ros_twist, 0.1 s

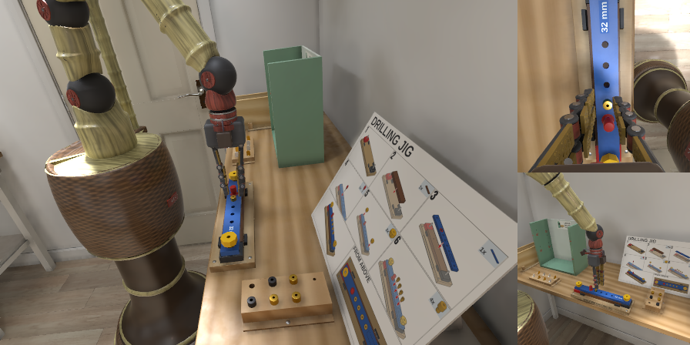R 491 -117 98, -3 -4 -100, -96 -29 4, 26. Base. Camera 777 -727 488, -29 83 -47, 96 26 -12

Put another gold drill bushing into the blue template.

twist: {linear: {x: 0.160, y: -0.188, z: 0.006}, angular: {x: 0.04, y: -0.01, z: 0.00}}
gripper: {position: 0.026}
cmd_vel: {linear: {x: 0.000, y: 0.000}, angular: {z: 0.00}}
